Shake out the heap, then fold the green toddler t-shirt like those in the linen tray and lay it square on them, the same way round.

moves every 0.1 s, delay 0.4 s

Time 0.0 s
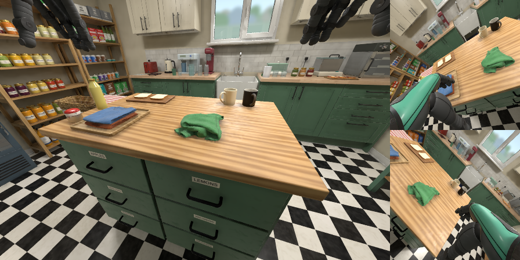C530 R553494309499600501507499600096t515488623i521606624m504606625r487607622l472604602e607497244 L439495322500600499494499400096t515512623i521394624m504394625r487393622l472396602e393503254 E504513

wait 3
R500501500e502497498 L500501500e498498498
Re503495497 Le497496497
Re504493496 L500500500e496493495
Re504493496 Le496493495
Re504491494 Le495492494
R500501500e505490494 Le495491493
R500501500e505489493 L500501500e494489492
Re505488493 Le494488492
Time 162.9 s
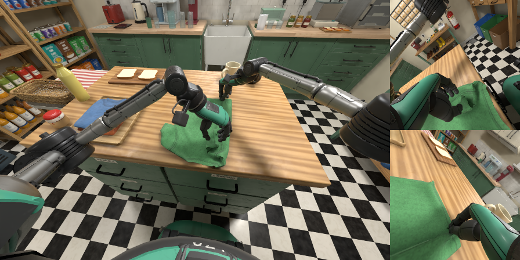C550 R534596385498600505451495587000t517545625i523554627m508549626r487547622l472549609e584543287 L516589315499600500400499502027t515473624i521432626m504431626r487431621l472429609e419570292 E509543

L501507499
L500502499
hold
hold
L499500501t500496500i500503500m500503500r500503500l500503500
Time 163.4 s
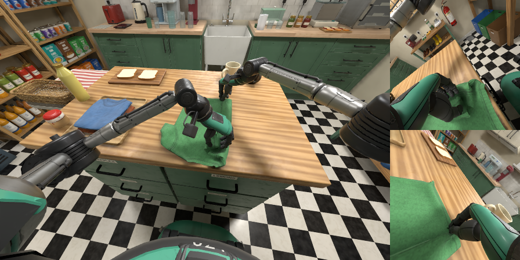C550 R534596385498600505451495587000t517545625i523554627m508549626r487547622l472549609e584543287 L517597315495600500400495503028t515474625i521432626m504431626r487431621l472429609e421572291 E509543

L499501501499500500500t500494500i500506500m500506500r500505500l500505500
Lr500505500l500505500
Lt500495500i500506500m500506500r500505500l500505500
Lt500495500i500506500m500506500r500505500l500505500
Lt500495500i500506500m500506500r500505500l500505500
Lt500495500i500506500m500506500r500505500l500505500
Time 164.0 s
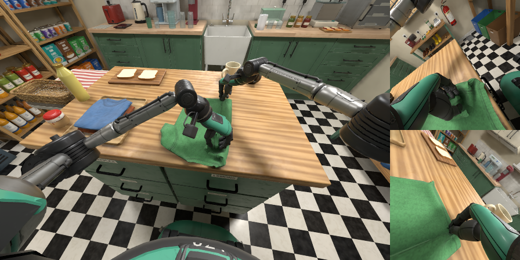C550 R534596385498600505451495587000t517545625i523554627m508549626r487547622l472549609e584543287 L517598315495600499400495503018t515469625i521437626m504436626r487435622l472433609e421572291 E509543

Lt500495500i500506500m500506500r500505500l500505500
Lt500494499i500507499m500506499r500505500l500505500
Lt500494499i500508498m500506499r500505500l500505500
Lt500493499i500508498m500506499r500505500l500505500
Lt500497499m500505500r500505500l500505500
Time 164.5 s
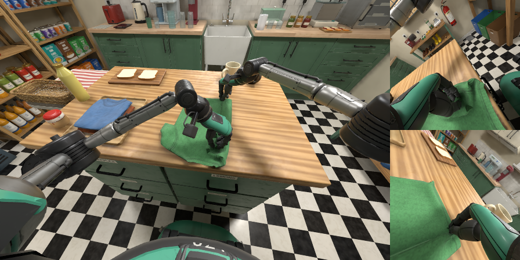C550 R534596385498600505451495587000t517545625i523554627m508549626r487547622l472549609e584543287 L517597315495600499400495503004t515463625i521444626m504445626r487443622l472441609e421572291 E509543

Lt501484495i499509497m500504498r500506500l501506500
Lt503471488i498516493m501507496r500504500
Lt505461481i497521490m501509494
hold
Li494520491
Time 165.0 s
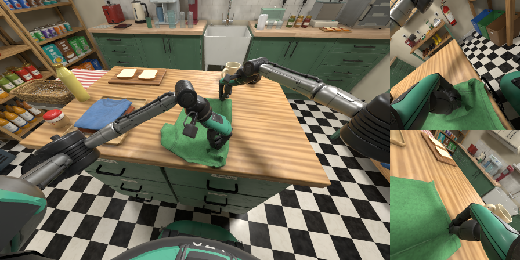C550 R534596385498600505451495587000t517545625i523554627m508549626r487547622l472549609e584543287 L517597315495600499400495503000t515463625i522448626m504451626r487451622l472449609e421572291 E509543

hold
Li497523490
hold
L500499500m503509495
L499495500500500499500
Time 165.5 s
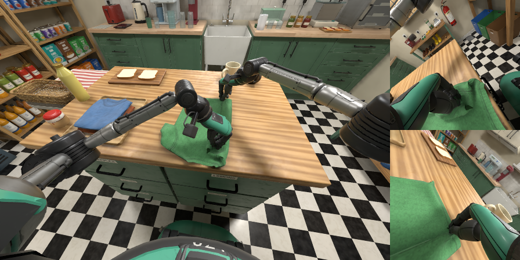C550 R534596385498600505451495587000t517545625i523554627m508549626r487547622l472549609e584543287 L517597315495600499400495503000t513459625i521447626m502451625r487453622l473451609e421572291 E509543

L499491500
L497487500501500498500
L496486500501499497500
L493487501500499497500
L491489501500500496500
L487490503500500494500
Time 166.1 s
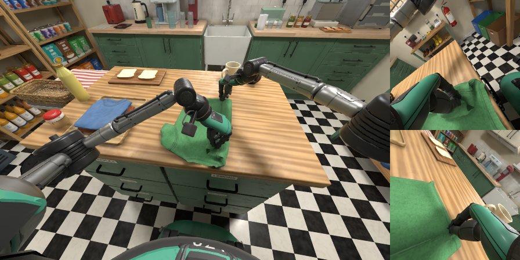C550 R534596385498600505451495587000t517545625i523554627m508549626r487547622l472549609e584543287 L517595315496600499400496503000t515460625i522448626m507450626r487453622l473451609e420572291 E509543

L483493503500500493500e477497489
L480496504500500493500
L480499504500500493500
L482502504499500493500
L484506503499500494500
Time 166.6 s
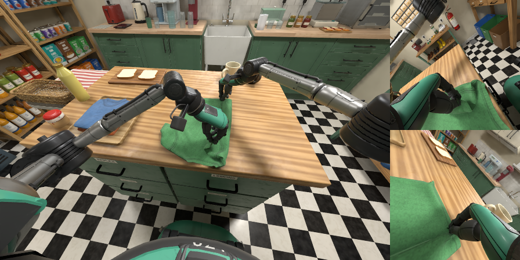C550 R534596385498600505451495587000t517545625i523554627m508549626r487547622l472549609e584544287 L512589316504600500400504502000t515460625i522448626m507450626r487453622l473451609e413571288 E509543

L486509503500500495500
L488510502500500496500
L491510502500500496500
L493509502
L496506501500500498500
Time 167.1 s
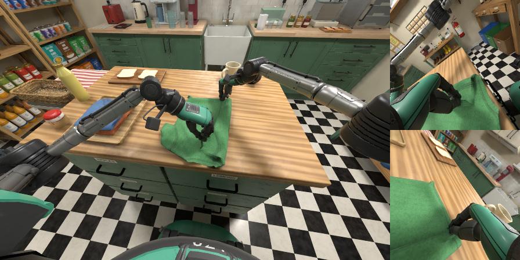C550 R534596385498600505451495587000t517545625i523554627m508549626r487547622l472549609e584543287 L504590317516599500401516502000t515460625i522448626m507450626r487453622l473451609e403571280 E509543

hold
hold
hold
R500500500t502530485i496479491m497491495r500502500l499502501 L501502500500500503500t504468484i497519491m498509495r500498500l499498500
Rt500511494i498493496m497502498r499511501l498508501 L502504500500500506500t502486493i499503498m498498498r499489501l498490501
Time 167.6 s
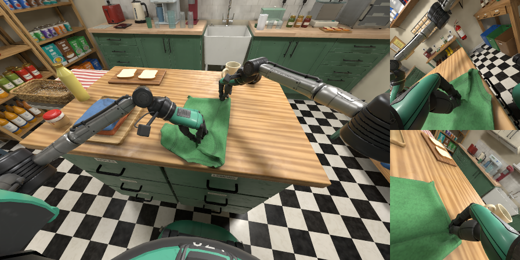C550 R534596385498600505451495587000t517545625i523554627m508549626r487547622l472549609e584543287 L500594318521598500402521502000t515460625i522448626m507450626r487453622l473451609e400571276 E509543

R500501500500500501500t498488499i499509500m498515500r499519500l499518501 L502505500500500507500t501508499i499490500m498485501r500481500l499483501
Rt499480500i498510498m500523502r500516500l500519500 L502504499500500506500t500517500i499485499m499482500r500481500l500480500
R501500500t498473501i498514498m500521501r501508499 Lt500520500i498486498m499483500l501487499
Rt499483501m500510500r501507500l501507499 Lt500513500i499490499m499492499r500494500l501493499
Rt500494500i499505500 Lt500504500i500496500m500498500
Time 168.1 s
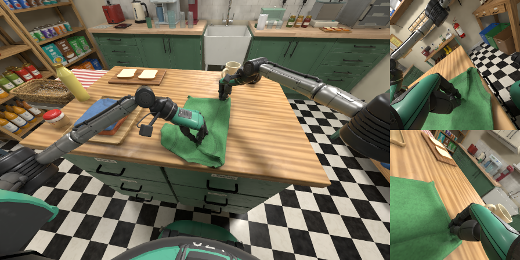C550 R534596385497600505451495587000t516547623i523557627m504550623r486557622l471557610e584544287 L500596318515599500401515502000t515459623i522444626m505445625r487443622l471442610e401571278 E509543

R499499500m500499500l501502500 L499500500
R496499501m500499500 L495501501500500502500t500499500i500501500l500499500
R492500502 L490502502500500504500t500499500i500501500
R489500503 L485502503500500505500
R487500503 L483501504500500505500
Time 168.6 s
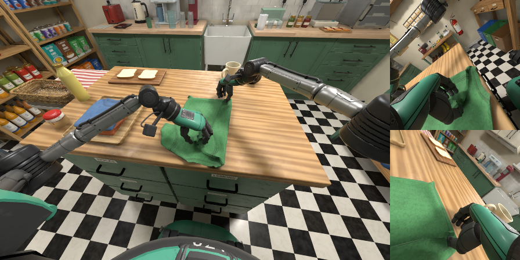C550 R534596385497600505451494587032t515523624i521570625m504570625r487570622l472572609e584544287 L501596318512599500401512502032t515477624i521430625m504430625r487430622l472429609e402571279 E509543

R487499504501501500500 L482500504500500504500
R486497504 L482499504500500503500
R488493502501501501500e494494503 L483496504500498504500
R490489500 L484491504500496504500
R496481495 L489481508500493503500
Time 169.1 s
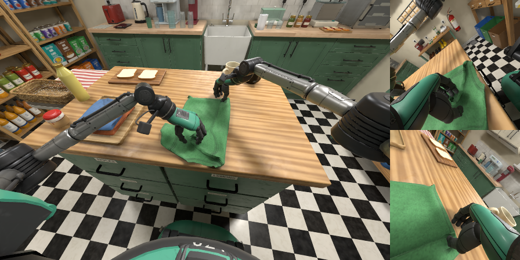C550 R529596387497600505451494587031t515524624i521569625m504569625r487570622l472572609e580544288 L493597319505600500400505502031t515476624i521431625m504430625r487430622l472428609e399569278 E509543

R498474490500498500500 L492472513500490502500
R502468484499497499500 L496465519500487501500
R503470482499496499500 L497466521500486500500
R503480487499497499500 L499477514500491500500
hold
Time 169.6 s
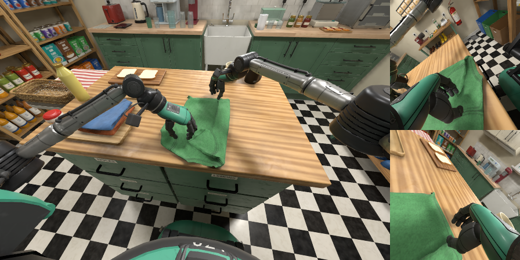C550 R525589386496600506451493587031t515524624i521569625m504569625r487570622l472572609e581540288 L486590323500600500400500493031t515476624i521431625m504430625r487430622l472428609e397564278 E509543

R500499499
hold
L500500500
hold
R500497495500498500500 L500499506
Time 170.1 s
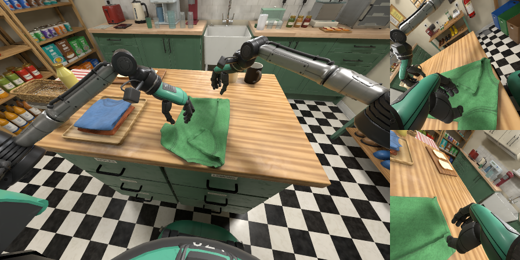C550 R526581381497600505448495585031t515524624i521569625m504569625r487570622l472572609e586536287 L485581329499600500402499480031t515476624i521431625m504430625r487430622l472428609e398561282 E509543

R501494486499496500500 L499497517500499499500
R501491475499493499500e519494491 L498495530500498499500
R501489467499490499500e523492489 L498494540500498500500
R499488461498488499500 L499496546500498500500
R498489456497486499500 L500497550501497500500
R494492453497485499500 L501499552501497500500
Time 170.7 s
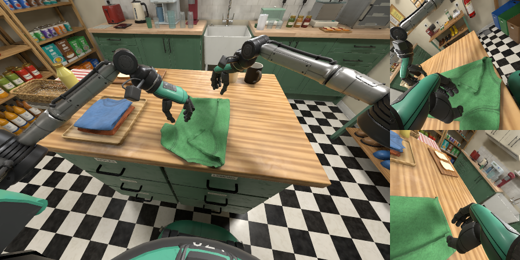C550 R526579377497600504445495583031t515524624i521569625m504569625r487570622l472572609e590535285 L485580334500600500402500479031t515476624i521431625m504430625r487430622l472428609e400562284 E509543

R491495450498484499500 L501500552501497500500
R485499450498483499500e515499488 L503504550501497500500
R478500451499482500500 L504509547501497500500
R472502455499483500500 L506513542
R469504459499485500500 L506515537501498500500
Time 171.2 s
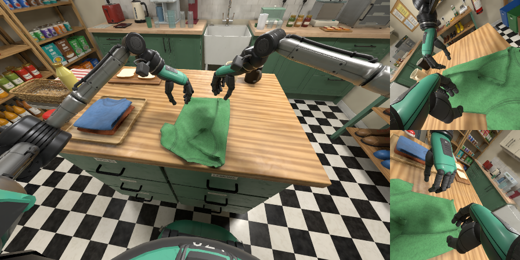C550 R525574356499600501427499569031t515524624i521569625m504569625r487570622l472572609e602534277 L484578358501600499403500475031t515476624i521431625m504430625r487430622l472428609e414559295 E509543

R470504465499487500500 L506515531
R473504471499490500500 L505514524501498501500
R481503480500493500500 L504510515
R491502491 L502505507
L500501502502499500500
